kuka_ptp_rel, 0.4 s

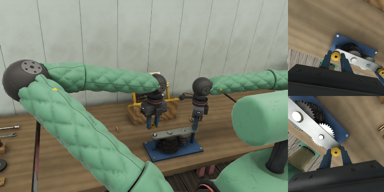R joints 109 44 -97 129 -75 87 -154, 561 -100 118, 0 0 -100, 84 -54 0, 29. L joints 132 41 -119 127 115 -73 85, 574 120 147, 0 0 -100, 17 -98 0, 29. Torso joints 486. Base. Camera -244 484 768, 83 -32 -47, -33 -94 6

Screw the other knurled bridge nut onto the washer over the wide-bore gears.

R: PTP_REL {A1 -0.08, A2 -0.12, A3 -0.02, A4 -0.05, A5 -0.08, A6 -0.05, A7 0.07}
R: GRIP(19.3)
L: PTP_REL {A1 0.35, A2 -0.85, A3 0.12, A4 1.18, A5 -0.09, A6 0.60, A7 4.31}
L: GRIP(19.0)
